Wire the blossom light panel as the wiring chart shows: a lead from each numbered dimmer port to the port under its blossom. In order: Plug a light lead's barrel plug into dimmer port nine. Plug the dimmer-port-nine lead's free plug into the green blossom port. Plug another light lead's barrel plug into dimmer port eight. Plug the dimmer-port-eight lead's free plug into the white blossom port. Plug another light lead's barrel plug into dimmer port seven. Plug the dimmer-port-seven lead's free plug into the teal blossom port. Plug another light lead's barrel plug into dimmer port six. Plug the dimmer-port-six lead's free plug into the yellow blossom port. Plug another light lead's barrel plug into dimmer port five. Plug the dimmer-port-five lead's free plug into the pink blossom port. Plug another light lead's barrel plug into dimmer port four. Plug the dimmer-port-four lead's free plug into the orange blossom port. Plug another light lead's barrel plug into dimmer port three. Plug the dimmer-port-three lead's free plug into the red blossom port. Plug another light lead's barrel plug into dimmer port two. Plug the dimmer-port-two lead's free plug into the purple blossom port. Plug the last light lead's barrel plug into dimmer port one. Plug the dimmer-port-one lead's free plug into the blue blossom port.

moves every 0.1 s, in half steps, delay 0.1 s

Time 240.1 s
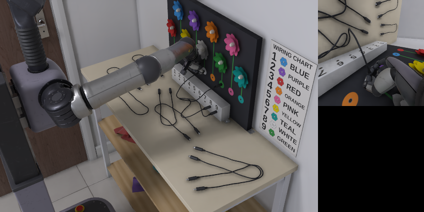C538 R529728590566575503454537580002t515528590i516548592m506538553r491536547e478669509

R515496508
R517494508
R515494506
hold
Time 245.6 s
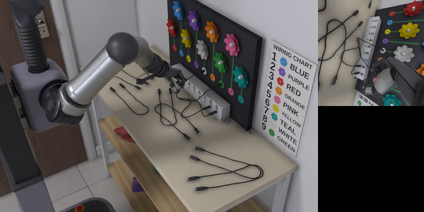C538 R508720546548578460550512586013t514521591i514558592m506537562r491534555e465635486

R533516443514576486500e513514522
R533516443512574484500e514518528
R534530451508568485500e519526536
R535554463506558487500e527542549
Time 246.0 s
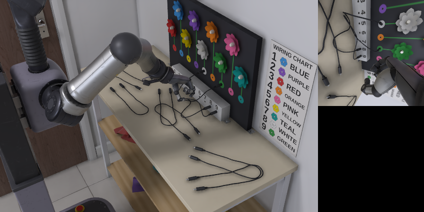C538 R514723536534578448583501556013t514521591i514558592m506537562r491534555e467638490

R535576477503544490500e533556554
R531588488501532492500e535564554
R524586495501520494500
R512578498
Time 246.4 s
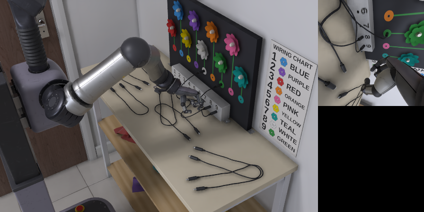C538 R520737532525577442593496535013t514521591i514558592m506537562r491534555e473648499

R504564499
R498548500
R498530500
R496516501
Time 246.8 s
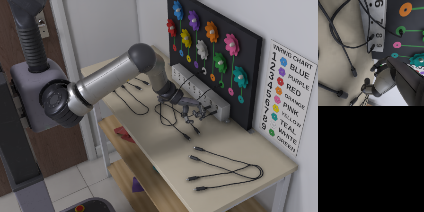C538 R520747532525577442594495534013t514521591i514558592m506537562r491534555e475654503

hold
hold
hold
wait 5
R500512500500492500500
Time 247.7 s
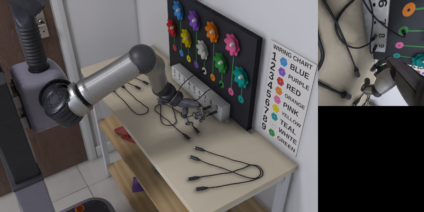C538 R520748532525578442594495534013t514521591i514558592m506537562r491534555e475655504

R502526500500484500500
R502538498
R500540500500492500500
R498534500
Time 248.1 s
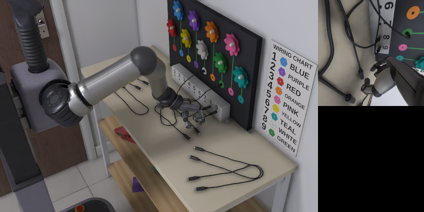C538 R521754532529578444591495541013t514521591i514558592m506537562r491534555e476658504

R498526500
R498516500
R498512500
hold
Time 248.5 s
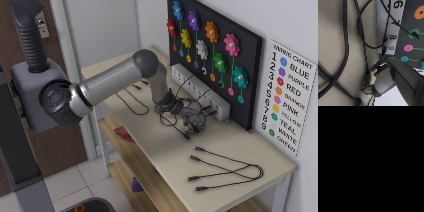C538 R521757532529578444591495541013t514522591i514558592m506537562r491534555e477661506

hold
hold
Rt502504501i501495500
hold
Rt502504500i501495500
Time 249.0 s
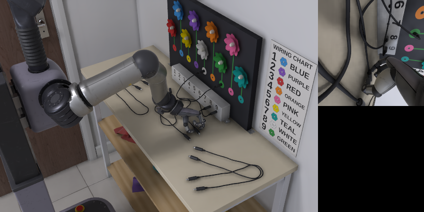C538 R521758532529578444591495541009t513524590i515554592m506537562r491534555e477661506

Ri500495500
Rt501502500i500495500
Rt501502500i501495500
Rt501502500i501495500
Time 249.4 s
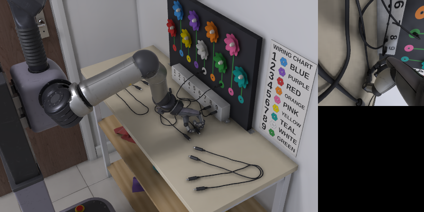C538 R521758532530578444591495541004t514527590i515550592m506537562r491534555e477661506

Rt500498500i500499499
Rt501502499i501496498m500500499r501500499
Rt501507497i501493496m500500497r500500497
Rt502509496i502491495
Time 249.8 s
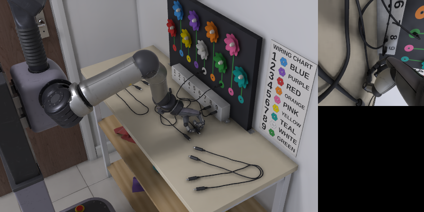C538 R521758532530578444591495541003t514527590i516548591m506537561r492534554e477661506

Rm500500497
Rt502510496i502490495m500500497r500500498
Rr500500498
Rm500500497r500500498
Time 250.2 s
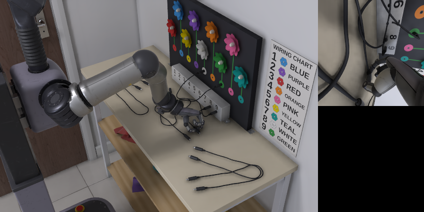C538 R521757532530577444591494541001t514528590i521546591m506537558r491534551e477661505

R496500503r500500498e503502494
R494490501
R496468501m500500498r500501498
R496442501
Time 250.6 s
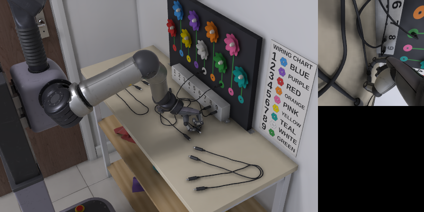C538 R521755532529578444591495541000t514528589i522546591m506537555r491534549e477660504

R494412499498498500500t503506498i495494497m500500498r500501498
R488392498498494500500t503503499i494497498m500501498
R479372497498488502500r500501499e462410441
R472366500497480504500t502505498e454410427
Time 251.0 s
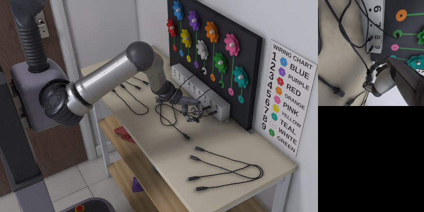C538 R520738532531577445590496544003t516527590i515547592m506538553r491536547e472647498

R469390508495462509500i500496498
R468426518491444511500t501507497i501496498
R472464530488430514500t501505497
R475486538484422514500
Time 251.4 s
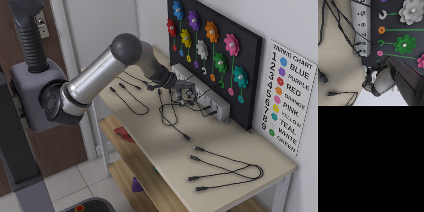C538 R515723534541577452573503568003t516527590i516547592m506538552r491536547e466636486

R477496539482418513500t500506497
R475500540481416511500t500507497i501494497
R475500540479416509500t500508496i501493496
R473500540479416507500t500509496i501492496
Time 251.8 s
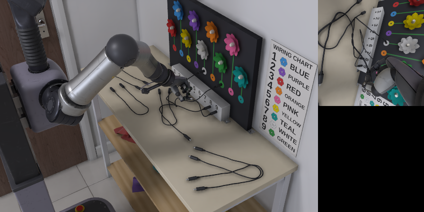C538 R511723541556576468531517594003t516527590i516547592m506538552r491536547e464634481

R475498542478414503500t501510495i502491495
R475502540478416501500
R481514539480420499500t501511495i502490495
R487536538481428496500
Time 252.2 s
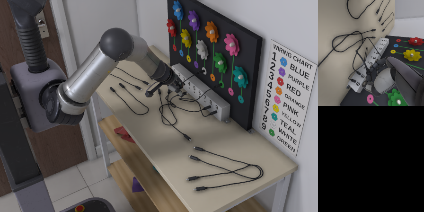C538 R508724549567574489482530594001t516528590i520547592m506538552r491536547e459630487

R503576540485444496500i498490494
R521610540490458497500
R544616541494474499500
R558598543498484498500
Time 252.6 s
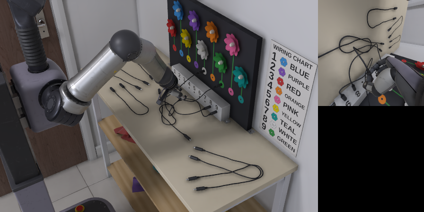C538 R511740556569572504457537582002t515528590i515547592m506538552r491536547e469642494

R564568544
R564546540
R553526531
R537516523
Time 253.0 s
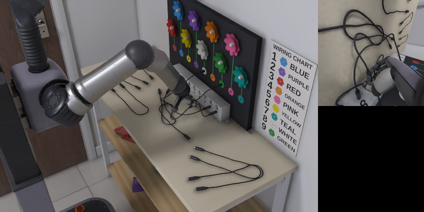C538 R522750563569572506454537581002t515528590i515547592m506538552r491536547e473652505

R520506513t502510495i502492495
Rt501506497i501495497
Rt501505498i501496498
Rt499505498i500494497
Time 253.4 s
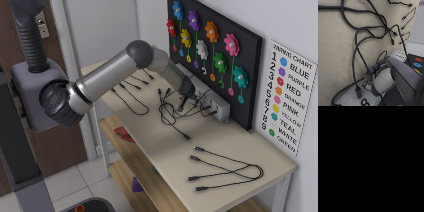C538 R525751565569572506454537581002t516528590i516547592m506538552r491536547e473654508

hold
R498498502
R501500504
R503502506
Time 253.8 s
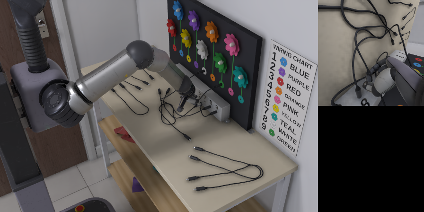C538 R525751565569572506455537581002t515527590i515547592m506538552r491536547e473654509

R505502505
R507500505498498500500
R507498505
R505498505
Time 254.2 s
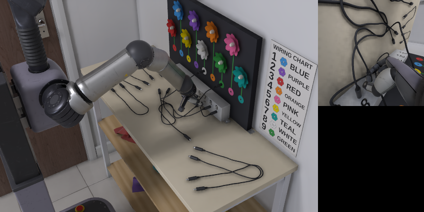C538 R526751566569572506454538580002t515527590i515547592m506538552r491536547e472655511

R505498505
R505498505
R504498503
R503498504
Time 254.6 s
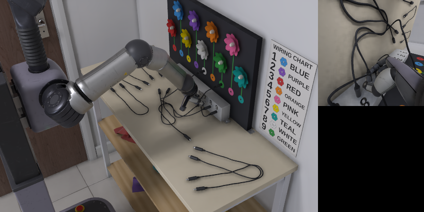C538 R527751567569572506454538580003t515527590i515547592m506538552r491536547e472656513

hold
R501496504t501507497i502493496
Rt501508497i502492496
R498494502t501509496i502491495
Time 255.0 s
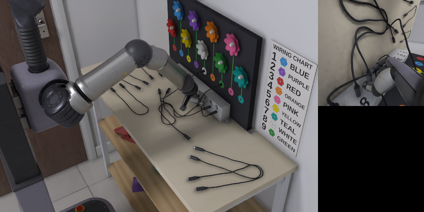C538 R527751567569572506454538580003t516527590i517547592m506538552r491536547e471656513

R498494502t500511495i501490494
R496494503t500512495i500489494
hold
hold
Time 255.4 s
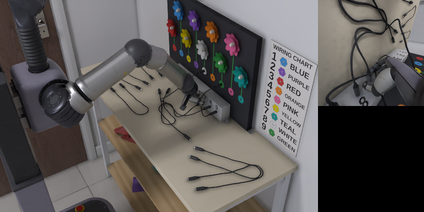C538 R527751567569572506454538580002t515527591i517547592m506538552r491536547e471655513

hold
R498496502t501515493i501487491
R500494502t502520488i503482486m500500501
R503494504t502521487i503481485
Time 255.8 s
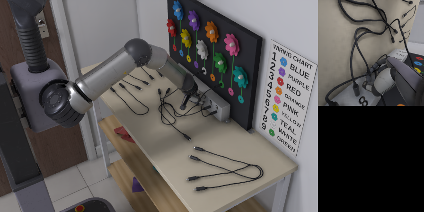C538 R527750567569572506454538580002t515527591i516547592m506538553r491536547e471655513

R504494503
R508492503
R512494502
R514494502
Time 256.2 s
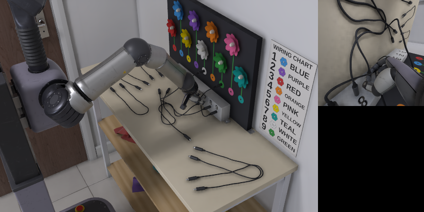C538 R527750567568573506453538580002t516528591i516547592m506538553r491536547e471655514

R516496502
R516498502
R517498504
R517496506
